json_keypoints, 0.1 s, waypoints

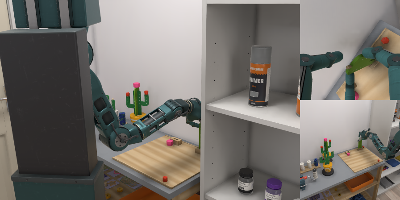R 503 -423 155, 53 -43 -73, -56 47 -68, 44, tips 0 -23 149, 30 17 152, -29 17 152. Base. Camera -955 -390 724, 94 14 -30, 13 -99 -3
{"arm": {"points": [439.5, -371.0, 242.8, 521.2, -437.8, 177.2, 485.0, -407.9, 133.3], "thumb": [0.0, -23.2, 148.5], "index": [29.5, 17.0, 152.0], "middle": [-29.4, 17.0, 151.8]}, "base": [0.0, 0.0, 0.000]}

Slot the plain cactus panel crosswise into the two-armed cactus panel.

{"arm": {"points": [439.7, -362.8, 282.3, 517.1, -426.3, 211.6, 489.6, -403.1, 177.9], "thumb": [0.0, -23.2, 148.4], "index": [13.9, 8.1, 146.3], "middle": [-14.0, 8.1, 146.1]}, "base": [0.2, 0.0, 0.000]}
